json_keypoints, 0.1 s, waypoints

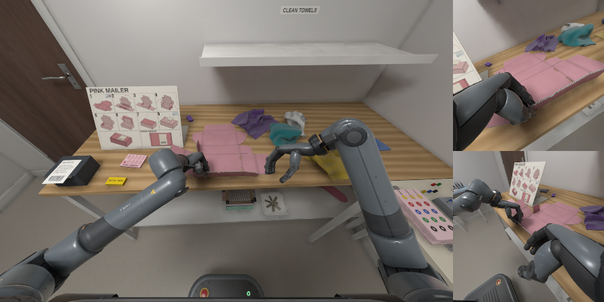R 419 -161 158, -51 41 -76, 77 62 -18, 36, tips 17 20 124, 26 73 125, 6 73 125, -15 73 121. L 503 87 54, -1 -34 -94, -100 6 -1, 1, tips 17 -36 123, 24 -52 125, 6 -54 123, -13 -53 121. Base. Head 0 46. Camera 131 0 562, 70 0 -72, 0 -100 0
{"right": {"points": [479.8, -210.9, 248.5, 397.3, -178.6, 162.8, 440.2, -143.9, 152.9], "thumb": [17.0, 20.3, 123.6], "index": [25.9, 72.6, 124.6], "middle": [5.6, 73.2, 124.6], "ring": [-14.9, 73.3, 121.1]}, "left": {"points": [504.8, 127.5, 167.3, 492.9, 87.2, 54.4, 513.4, 86.0, 54.5], "thumb": [17.1, -36.2, 123.4], "index": [24.0, -52.5, 124.7], "middle": [5.6, -54.2, 123.3], "ring": [-13.1, -52.5, 121.3]}, "base": [0.0, 0.0, 0.000], "head": [0.000, 0.800]}

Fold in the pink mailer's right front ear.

{"right": {"points": [478.8, -211.2, 249.0, 396.7, -178.5, 163.0, 440.3, -143.9, 153.2], "thumb": [16.9, 20.4, 123.6], "index": [25.5, 72.7, 124.6], "ring": [-14.9, 73.4, 121.1]}, "left": {"points": [507.6, 127.7, 167.3, 495.1, 87.2, 54.6, 515.0, 86.1, 54.6], "thumb": [20.0, -60.7, 112.4], "index": [23.0, -38.8, 118.1], "middle": [5.6, -49.4, 121.2], "ring": [-13.1, -48.7, 119.9]}, "head": [-0.002, 0.801]}
